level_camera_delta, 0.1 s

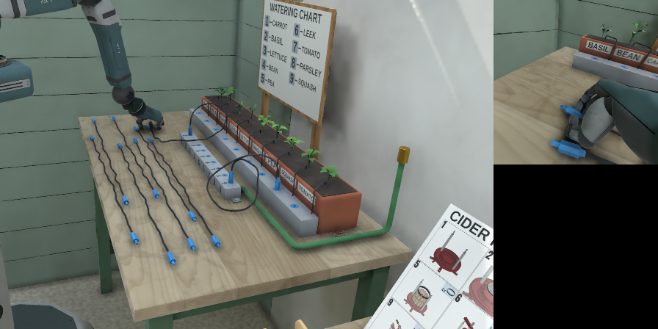R -334 612 1721, -20 87 44, 93 3 36, 2, tips 18 34 105, 19 58 106, 7 44 70. Base. Camera 1427, 2 39 92, 100 -6 0

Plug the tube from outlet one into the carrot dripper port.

R499502500500500500498t500506498i501494498m500500498 B500500500
